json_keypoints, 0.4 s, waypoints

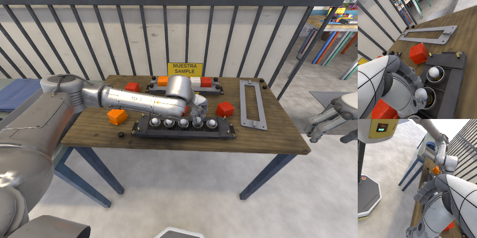R 418 -321 1111, 0 0 -100, 0 100 0, 59, tips 12 13 134, 26 88 135, 7 88 135, -11 44 71. L 604 12 930, -2 -2 -100, -85 53 1, 17, tips 16 -32 134, 25 -66 135, 7 -64 134, -11 -47 60. Base. Head 11 46. Camera 134 13 1409, 68 13 -72, 18 -98 0
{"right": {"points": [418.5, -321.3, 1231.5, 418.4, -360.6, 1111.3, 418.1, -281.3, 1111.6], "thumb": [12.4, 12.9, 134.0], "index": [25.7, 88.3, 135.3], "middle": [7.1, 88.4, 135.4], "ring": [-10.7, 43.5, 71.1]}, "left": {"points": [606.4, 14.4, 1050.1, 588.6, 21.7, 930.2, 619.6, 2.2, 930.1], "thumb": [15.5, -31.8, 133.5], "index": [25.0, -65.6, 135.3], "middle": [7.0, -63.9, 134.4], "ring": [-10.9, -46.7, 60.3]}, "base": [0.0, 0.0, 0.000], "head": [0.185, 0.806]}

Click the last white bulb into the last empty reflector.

{"right": {"points": [418.6, -321.2, 1231.4, 418.5, -360.6, 1111.4, 418.2, -281.4, 1111.5], "thumb": [12.1, 12.2, 133.9], "index": [25.7, 88.0, 135.3], "ring": [-11.3, 43.1, 71.3]}, "left": {"points": [607.6, 15.8, 1039.8, 595.9, 17.6, 919.9, 614.1, 6.1, 919.9], "thumb": [14.6, -61.9, 121.5], "index": [22.2, -47.4, 128.1], "middle": [6.4, -50.8, 128.3], "ring": [-10.8, -46.8, 60.3]}, "base": [0.1, -0.1, 0.000]}
